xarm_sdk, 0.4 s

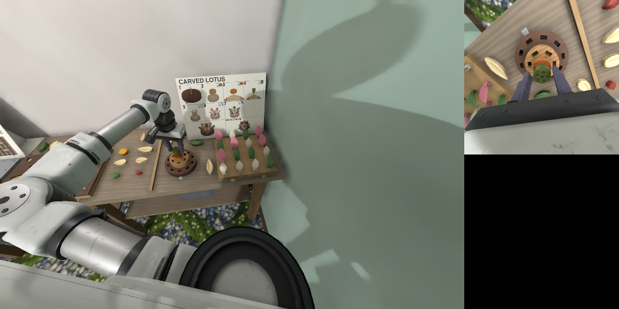R 648 318 904, 0 1 -100, 1 100 1, 42. Base. Camera 247 12 1388, 64 11 -76, 16 -99 0
arm.set_servo_cartesian([647.6, 318.3, 904.4, 179.5, 0.2, 179.6])
arm.set_gripper_position(328)
base.move(0.0, 0.0, 0.0)

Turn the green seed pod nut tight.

arm.set_servo_cartesian([647.5, 318.4, 904.1, 179.8, 0.4, 234.8])
base.move(0.1, 0.3, 0.0)
